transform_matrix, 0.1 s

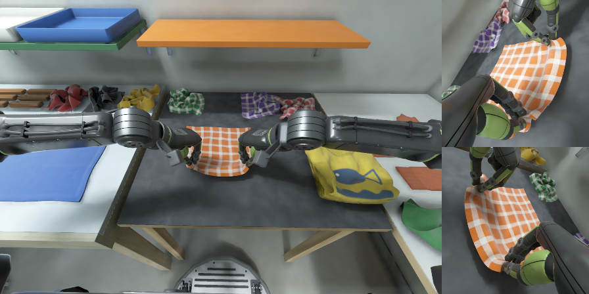R 415 -75 49, 1 1 -100, 75 66 2, 0, tips 18 38 125, 23 52 126, 8 49 126, -10 43 56, -22 42 51. L 414 96 48, 1 0 -100, -75 67 -1, 0, tips 15 -36 126, 24 -50 125, 7 -50 127, -10 -43 56, -22 -42 51. Base. Camera 100 2 469, 66 1 -75, 2 -100 0
right matrix: -0.662 0.750 0.011 0.415 0.750 0.662 0.014 -0.075 0.003 0.018 -1.000 0.049; gripper: 0.000; thumb: 0.018 0.038 0.125; index: 0.023 0.052 0.126; middle: 0.008 0.049 0.126; ring: -0.010 0.043 0.056; little: -0.022 0.042 0.051
left matrix: -0.666 -0.746 0.010 0.414 -0.746 0.666 -0.004 0.096 -0.004 -0.010 -1.000 0.048; gripper: 0.000; thumb: 0.015 -0.036 0.126; index: 0.024 -0.050 0.125; middle: 0.007 -0.050 0.127; ring: -0.010 -0.043 0.056; little: -0.022 -0.042 0.051
base: 0.000 0.000 0.000

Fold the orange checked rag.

right matrix: -0.662 0.750 0.011 0.415 0.750 0.661 0.015 -0.075 0.003 0.018 -1.000 0.049; thumb: 0.017 0.059 0.117; index: 0.021 0.043 0.122; middle: 0.005 0.039 0.120; little: -0.021 0.041 0.052
left matrix: -0.666 -0.746 0.011 0.415 -0.746 0.666 -0.004 0.096 -0.004 -0.010 -1.000 0.049; thumb: 0.017 -0.058 0.118; index: 0.021 -0.042 0.122; middle: 0.005 -0.038 0.121; ring: -0.011 -0.043 0.056; little: -0.021 -0.041 0.051
